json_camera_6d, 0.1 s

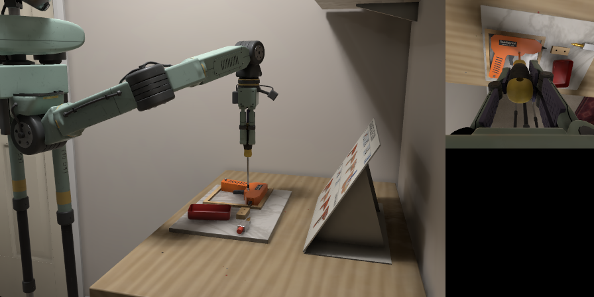R 77 -35 1328, 0 98 21, -17 21 -96, 31. Camera 449, 0 -98 -21
{"arm": {"position": [0.077, -0.035, 1.328], "rotation": [0.985, 0.032, -0.171, -0.174, 0.205, -0.963], "gripper": 0.031}}

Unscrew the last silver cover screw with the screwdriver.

{"arm": {"position": [0.077, -0.033, 1.329], "rotation": [0.933, -0.079, 0.352, 0.361, 0.194, -0.912], "gripper": 0.001}}
